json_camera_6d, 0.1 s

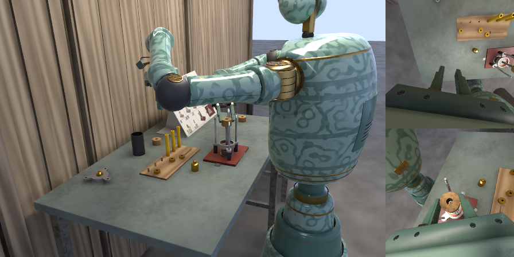R 146 -41 1423, 9 91 -40, -100 6 -7, 44. L -98 -81 1126, 4 93 36, 68 -29 67, 26. Base. Camera 654, -4 -93 -36
{"right": {"position": [0.146, -0.041, 1.423], "rotation": [0.035, -0.408, -0.912, -0.996, 0.064, -0.067], "gripper": 0.044}, "left": {"position": [-0.098, -0.081, 1.126], "rotation": [-0.732, -0.218, 0.645, 0.680, -0.287, 0.675], "gripper": 0.026}, "base": [0.000, 0.000, 0.000]}

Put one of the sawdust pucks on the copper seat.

{"right": {"position": [0.147, -0.022, 1.431], "rotation": [0.035, -0.409, -0.912, -0.996, 0.063, -0.067], "gripper": 0.042}, "left": {"position": [-0.098, -0.081, 1.126], "rotation": [-0.732, -0.218, 0.645, 0.680, -0.287, 0.675], "gripper": 0.026}, "base": [0.000, 0.000, 0.000]}
